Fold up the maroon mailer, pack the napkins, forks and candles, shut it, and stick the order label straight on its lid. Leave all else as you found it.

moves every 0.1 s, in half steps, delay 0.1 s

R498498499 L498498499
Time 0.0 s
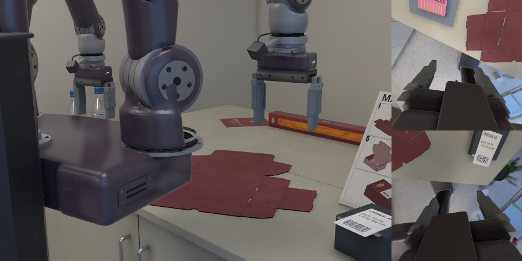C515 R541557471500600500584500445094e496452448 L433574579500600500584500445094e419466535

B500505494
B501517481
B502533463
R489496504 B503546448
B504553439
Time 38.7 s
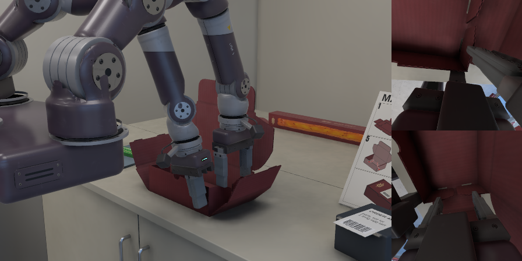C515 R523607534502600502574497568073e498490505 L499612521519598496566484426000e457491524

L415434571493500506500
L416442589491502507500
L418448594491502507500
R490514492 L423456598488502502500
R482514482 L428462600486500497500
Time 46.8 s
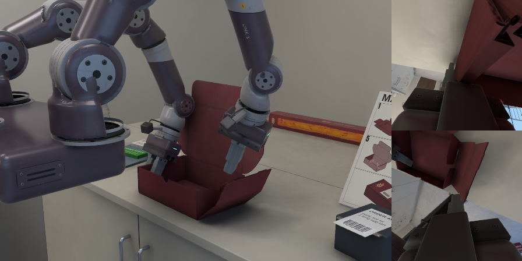C515 R519590505471591529582539458000e504475477 L467619565462588473565504424014e458509563

R520518463499556530500
R514544476499536517500
R506564485
R501548492500502500500
R499518497
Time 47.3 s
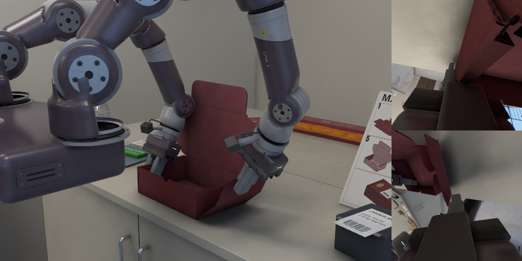C515 R523601497466585540555552435000e517487469 L467619564462588472565504424014e458509563

hold
hold
hold
hold
R499498502
hold
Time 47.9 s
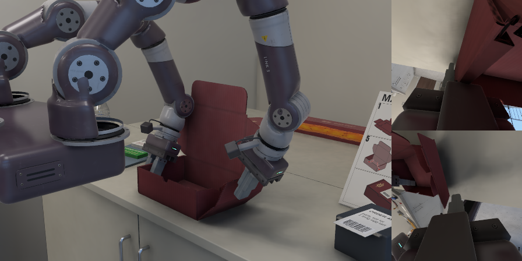C515 R523601497467586540556552435000e517487469 L467619564462588473565504424014e458509563

R499500502
hold
hold
hold
R473490528503500503500
R449480555507500505525
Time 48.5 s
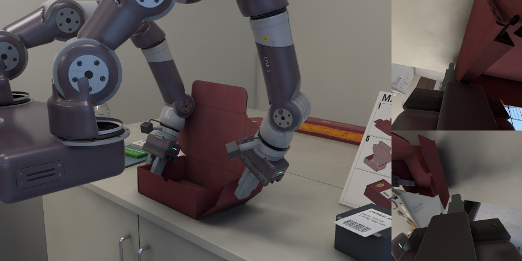C515 R523601498467585540555552435000e516487470 L467619564462588473565504424014e458509563

R440472566510498508500
R441474564513498512538
R442490563514500512500
R444508561514500512510
R449522555511500509500
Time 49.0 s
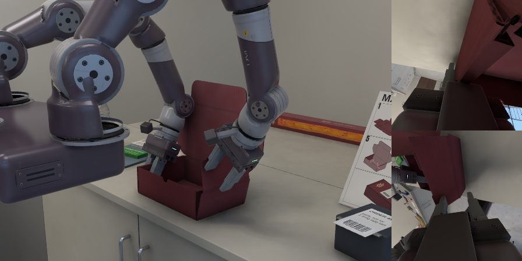C515 R509597515460578547551562441060e511487480 L467619564462588473564504424014e458509563

R458530545507500505500
R474532526502500501500
R485530511497500497500
R492528503494500493500
R496526500490500492500
